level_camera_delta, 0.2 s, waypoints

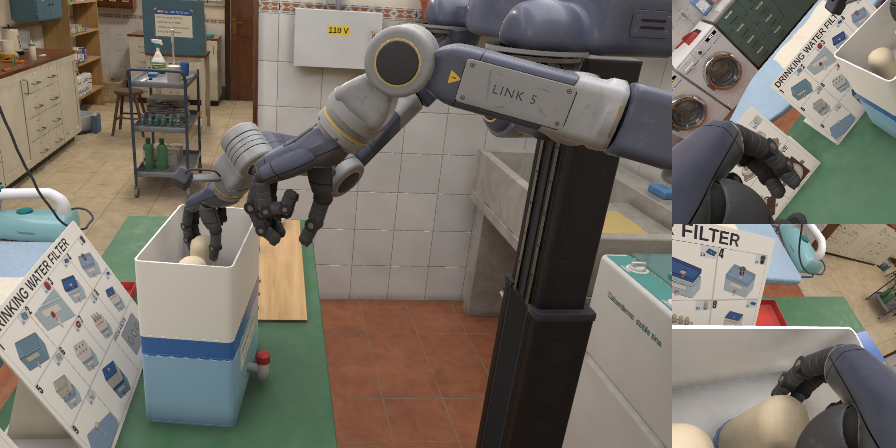R -212 455 995, 0 100 0, -68 0 73, 42, tips 15 18 124, 24 75 125, 7 75 126, -10 43 56, -22 42 51. L -36 270 647, 0 100 1, 97 0 -25, 20, tips 15 -30 124, 24 -65 126, 6 -65 126, -10 -40 66, -21 -39 59. Base. Camera 740, 2 37 93, 100 -6 0

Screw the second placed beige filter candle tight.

R500500500500499500487t500499500i500499500m500499500r500500500l500500500 L500500500500500500501t500500500i500500500m500500500l500500500 B500500500
